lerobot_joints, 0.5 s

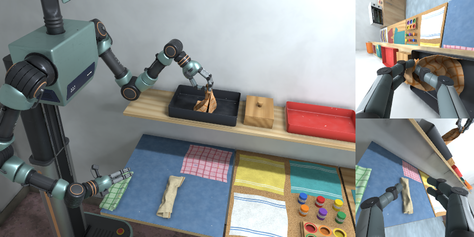R joints -33 16 102 103 -55 -63, 324 -118 1016, 48 85 -24, 69 -19 70, 50, tips 0 -34 146, 12 33 147, -12 33 147. L joints 24 6 120 12 -97 4, 608 235 1286, 72 -10 -68, -69 0 -73, 0, tips 0 5 143, 12 -7 146, -12 -7 146. Torso joints 939. Base. Camera 754 -1015 1975, -18 80 -56, 97 23 2
{"right_j1.pos": -32.9, "right_j2.pos": 16.2, "right_j3.pos": 102.0, "right_j4.pos": 102.6, "right_j5.pos": -54.8, "right_j6.pos": -63.0, "right_grip.pos": 40, "right_thumb_x.pos": 0.0, "right_thumb_y.pos": -34.2, "right_thumb_z.pos": 145.7, "right_index_x.pos": 11.5, "right_index_y.pos": 33.1, "right_index_z.pos": 147.0, "right_middle_x.pos": -11.5, "right_middle_y.pos": 32.9, "right_middle_z.pos": 146.6, "left_j1.pos": 24.2, "left_j2.pos": 6.3, "left_j3.pos": 120.0, "left_j4.pos": 11.6, "left_j5.pos": -97.1, "left_j6.pos": 3.9, "left_grip.pos": 0, "left_thumb_x.pos": 0.0, "left_thumb_y.pos": 5.4, "left_thumb_z.pos": 142.8, "left_index_x.pos": 11.5, "left_index_y.pos": -7.2, "left_index_z.pos": 145.7, "left_middle_x.pos": -11.5, "left_middle_y.pos": -7.4, "left_middle_z.pos": 145.6, "t1.pos": 938.8, "forward.pos": 0.0, "left.pos": 0.0, "turn_left.pos": 0.0}

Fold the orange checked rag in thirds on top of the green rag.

{"right_j1.pos": -28.6, "right_j2.pos": 14.5, "right_j3.pos": 99.3, "right_j4.pos": 102.0, "right_j5.pos": -56.9, "right_j6.pos": -51.4, "right_grip.pos": 40, "right_thumb_x.pos": 0.0, "right_thumb_y.pos": -34.5, "right_thumb_z.pos": 145.8, "right_index_x.pos": 11.5, "right_index_y.pos": 33.4, "right_index_z.pos": 147.0, "right_middle_x.pos": -11.5, "right_middle_y.pos": 33.3, "right_middle_z.pos": 146.6, "left_j1.pos": 18.6, "left_j2.pos": 5.4, "left_j3.pos": 127.2, "left_j4.pos": 12.7, "left_j5.pos": -88.2, "left_j6.pos": 3.4, "left_grip.pos": 0, "left_thumb_x.pos": 0.0, "left_thumb_y.pos": -4.0, "left_thumb_z.pos": 138.5, "left_index_x.pos": 11.5, "left_index_y.pos": 3.7, "left_index_z.pos": 140.7, "left_middle_x.pos": -11.5, "left_middle_y.pos": 1.4, "left_middle_z.pos": 142.0, "t1.pos": 938.9, "forward.pos": 0.0, "left.pos": 0.0, "turn_left.pos": 0.0}
